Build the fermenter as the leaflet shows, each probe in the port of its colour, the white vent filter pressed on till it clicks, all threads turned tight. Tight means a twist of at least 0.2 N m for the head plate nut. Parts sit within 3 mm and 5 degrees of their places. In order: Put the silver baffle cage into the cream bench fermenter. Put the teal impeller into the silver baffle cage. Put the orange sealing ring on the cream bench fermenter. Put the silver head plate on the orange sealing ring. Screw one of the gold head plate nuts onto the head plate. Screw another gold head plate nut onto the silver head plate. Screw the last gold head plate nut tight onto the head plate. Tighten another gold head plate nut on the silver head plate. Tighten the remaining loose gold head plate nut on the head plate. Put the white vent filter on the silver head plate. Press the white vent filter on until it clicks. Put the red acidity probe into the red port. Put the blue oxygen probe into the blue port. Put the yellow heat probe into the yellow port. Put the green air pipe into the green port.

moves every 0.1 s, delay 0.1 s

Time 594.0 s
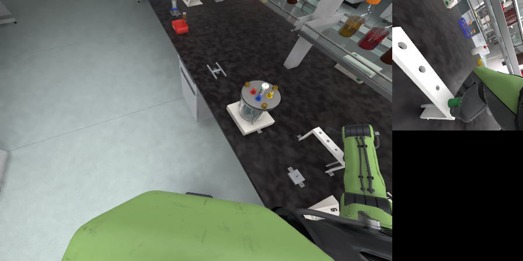C561 R673659304517590460592500539006t515531624i516560626m506544571r490540563e606605249

R502491501500503500500m500500497r500500497
R502483501500506500500
R501476501500508500500t502517495m500500497r500501497
R501467501500510500500
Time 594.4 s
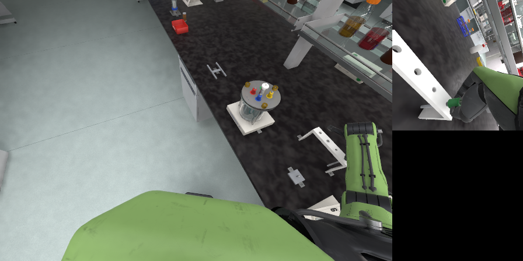C561 R674656304516590459594500535006t515530624i516559625m506544568r490541559e607604250

R501458500500511500500
R501453501500511500500i503483494m500500497r500501498
R501452500500510500500
R500457499500508500500
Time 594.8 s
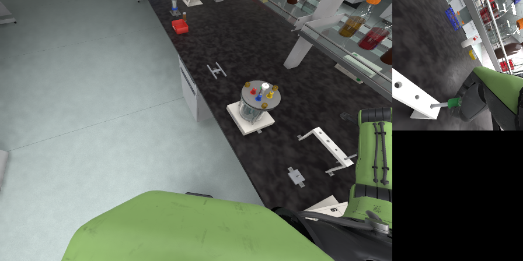C561 R674641305510590458598500521006t515530624i516559626m506544565r490542557e610599254

R500465499500505500500
R500477499
R500489499499501500500
hold
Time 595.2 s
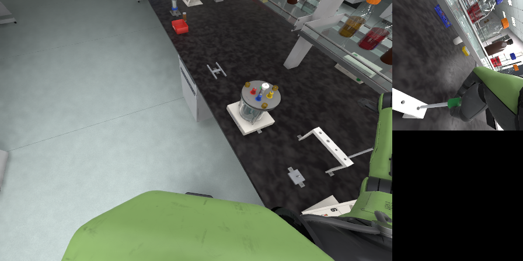C561 R674626305506590457599499514006t515530624i516559626m506544563r490542556e613593257

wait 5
R500500500
hold
hold
R503490500
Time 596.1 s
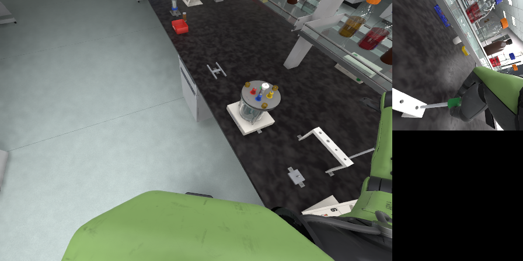C561 R674626304506590457599500513006t515530624i516559626m506544563r490542556e613593257

R506479500501501499500
R509466500
R510458499
R511453497
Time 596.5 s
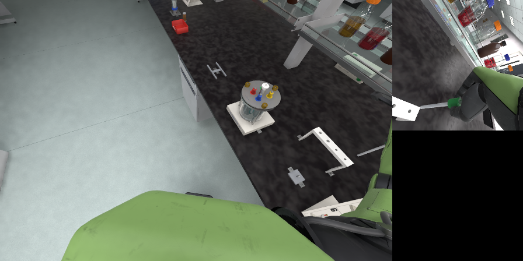C561 R677616304506590457599499513006t515530624i516559626m506544563r490542556e614590258

R511454496501499500500
R509462495
R507472496501499499500
R504486497
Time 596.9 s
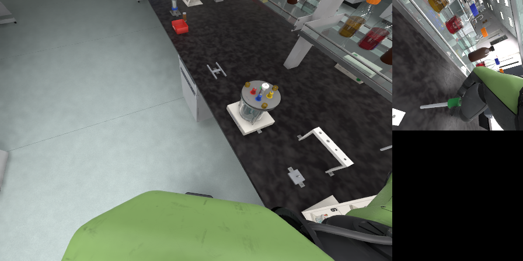C561 R681599303507591459599499513006t515530624i516559626m506544563r490542556e618582260

hold
hold
hold
R499499500 B500500503
B500500511
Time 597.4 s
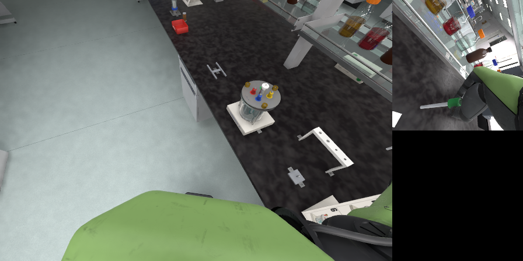C561 R682597302508591459599498514006t515530624i516559626m506544563r490542556e619580260

B500500524
R499500501 B500500538
R498500502 B500500551
R498500502 B500500561
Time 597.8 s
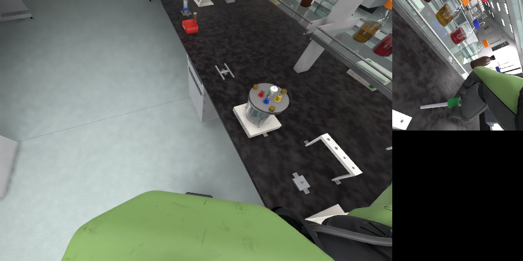C561 R682597303508591459599498514006t515530624i516559626m506544563r490542556e619580258

R498500502t503518495m500501499r500501500 B500500569
B500500575
B500500579
B500500581
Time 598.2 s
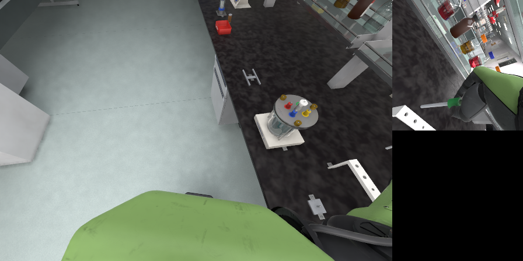C561 R682597303508591459599498514007t516531624i516559626m506545562r490543556e619580256

R499499501500500500500 B500500581
B500500579
R499499500 B500500573
B500500566
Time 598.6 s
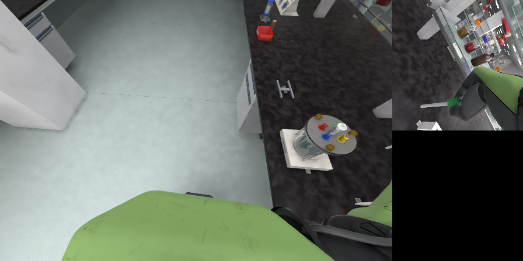C561 R681597303508591459599498514007t516531624i516559626m506545562r490543556e619580256

R500499499 B500500557
B500500547
R501499499 B500500535
B500500522
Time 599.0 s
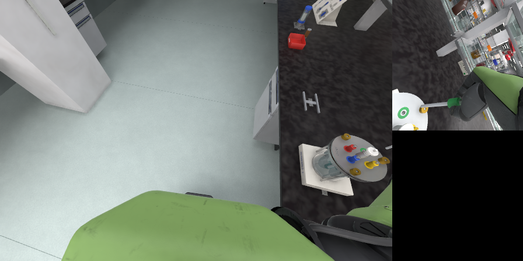C561 R682597303508591459599498514007t516531624i516559626m506545562r490543556e619580258

R501499498
R501500498
R501500498
hold
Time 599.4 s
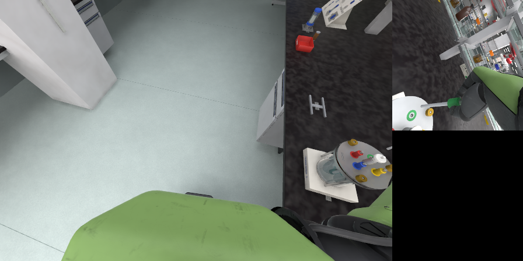C561 R682597302508591459599498514007t516531624i516559626m506545562r490543556e619580260

hold
hold
R500503497500501500500
R501506494499503500500
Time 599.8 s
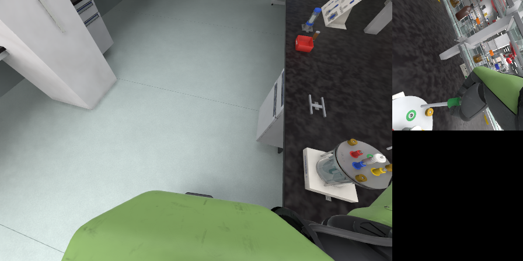C561 R682597302508591459599498514007t516531624i516559626m506545562r490543556e619580260

R501508492499505500500
R499507493500506500500
R494505495500505500500
R490502497500504500500
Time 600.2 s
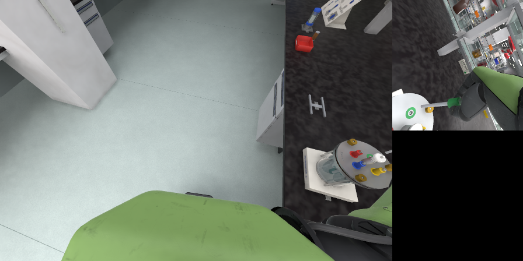C561 R682600300505591458600498507007t516531624i516559626m506545562r490543556e619581258

R491500499
hold
R499500500500500501500
hold
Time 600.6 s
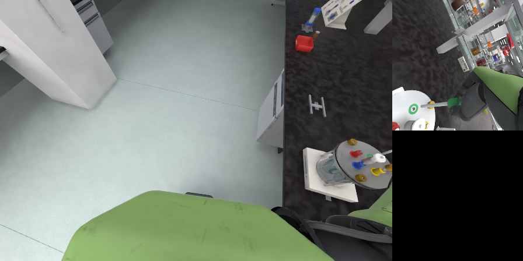C561 R679600299504591458600498504007t516531624i516559626m506545562r490543556e619581258

hold
R499508499500501500500
R499516499500503501500
R499520499500504501500
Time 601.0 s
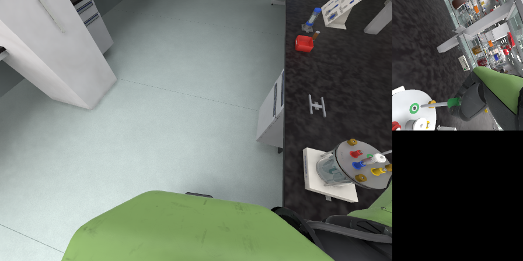C561 R679603299502590457600499503007t516531624i516559626m506545562r490543556e618582258

R500518499
R500516500500502500500
R499514500
R499512500
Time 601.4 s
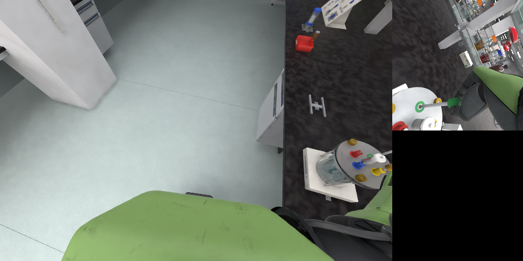C561 R679610299500591458600500499007t516531624i516559626m506545562r490543556e617584258

R499511500
R500507500t501517494
R500503500
hold
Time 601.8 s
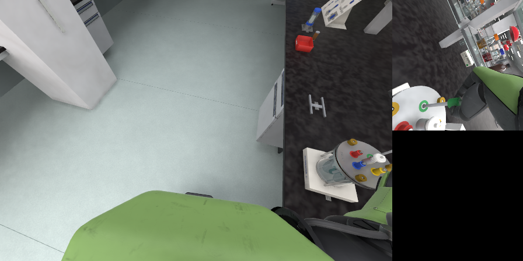C561 R679614299500590457600500499007t516531624i516559626m506545562r490543556e616586258

hold
hold
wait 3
R500511500500501500500
R500525500
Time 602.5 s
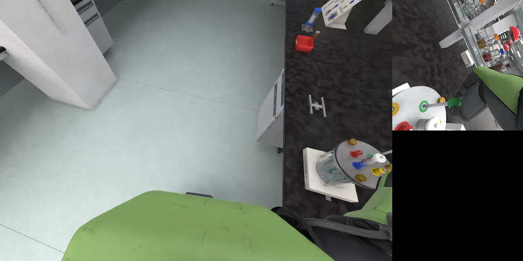C561 R679614299500591457600500499007t515531624i516559626m506545562r490543556e616586258

R499539500500499500500
R499545501500497500500
R499541500500496500500
R500532500500496500500
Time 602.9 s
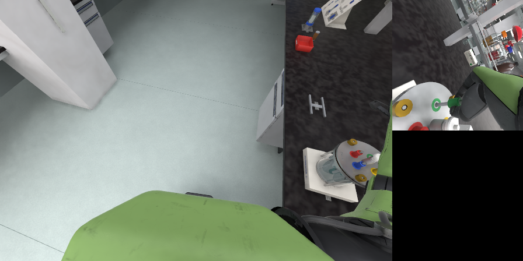C561 R679630299500590457600500501007t515531624i516559626m506545562r490543556e614591257

R500523500500497500500
R499516501501498500500
R499509501
R500503500500499500500
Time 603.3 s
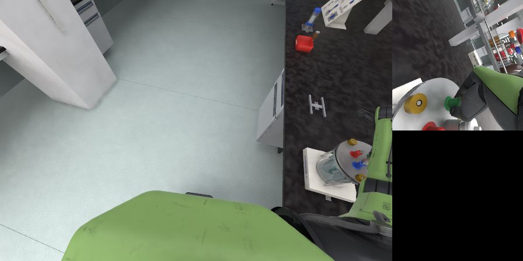C561 R679639299502591458600500504007t515531624i516559626m506545562r490543556e612595256

R500500500
hold
Rt501513496i502487495
Rt501504499i501495499
Rt500499500i500501500
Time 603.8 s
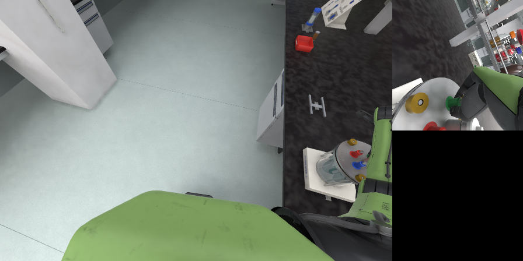C561 R679639299502590457600500505007t515531624i516559626m506545562r490543556e612595256

Rt500498500i500502500
Rt500497500i499503500
Rt500496500i499504500
Rt500493500i499509499m500499505r500498504
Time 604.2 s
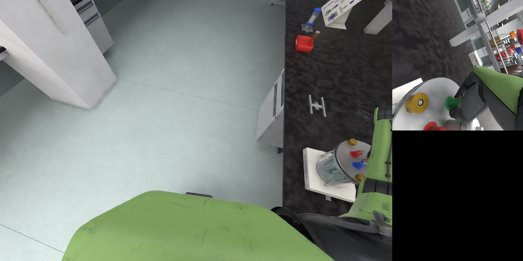C561 R679639299502590457600500505011t515528624i515562626m506545562r490543556e612595256

Rt500496500i500507499m500498507r500499505
Rt500499500m500499508r500499505
Ri500501500r500499505
R500498500m500501503r500499505
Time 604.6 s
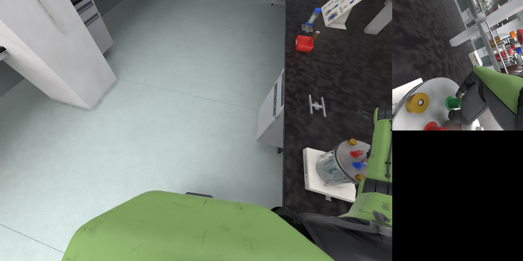C561 R679639299502590457600500505018t515523624i515570625m507544570r490542561e612595256

R500491500500501500500m500500502r500499504
R500482500500503500500m500500502
R500474500500504500500m500500502
R500470500500504500500
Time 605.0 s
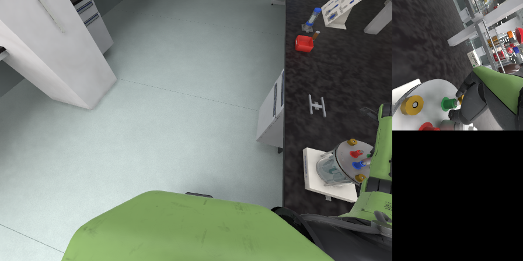C561 R679634299501590457600500503018t515524624i515570625m507544572r490541566e613594256

R500470500m500500502
R499474499500502500500
R499484499
hold
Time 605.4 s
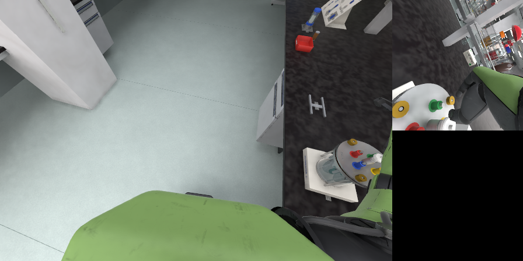C561 R679623299500591458600500499017t515524624i515570625m507544574r490541566e615590257

hold
R500500500
R500498500
R499490500
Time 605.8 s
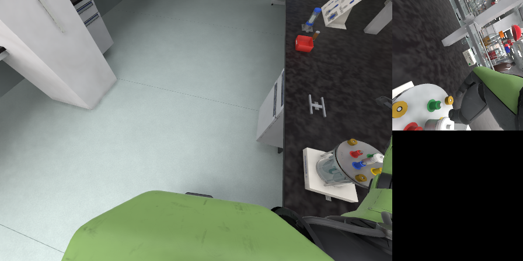C561 R679623299499591457600500499017t515524624i515570625m507544574r490541566e615589257

R499481500
R500470500
R500465500500499500500
R499468500
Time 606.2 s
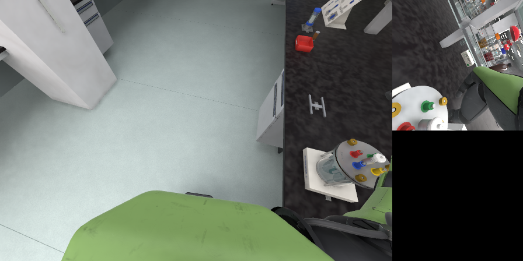C561 R679614299500591458600500499017t515524624i515570625m507544574r490541566e616587258

R499475499500499500500
R500485499500499500500
hold
hold
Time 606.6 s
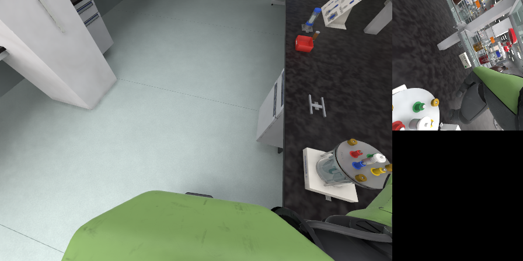C561 R679605299500591458600500501017t515524624i515570625m507544574r490541566e618583258

hold
R499500500
hold
hold
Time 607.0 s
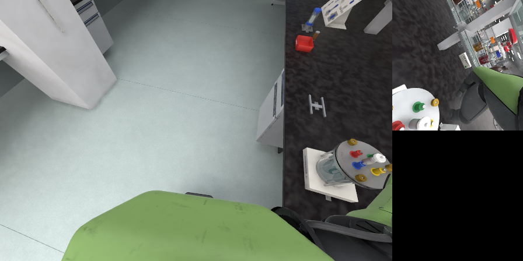C561 R679605299500591458600500501017t515524624i515570625m507544574r490541566e618583258

hold
hold
hold
hold
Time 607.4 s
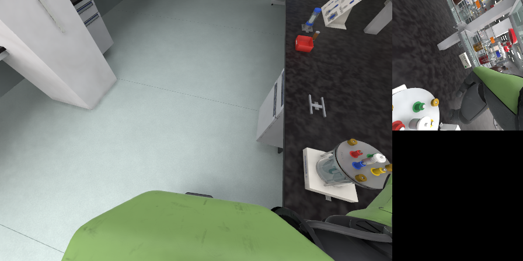C561 R679605299500591458600500501017t515524624i515570625m507544574r490541566e618583258

done
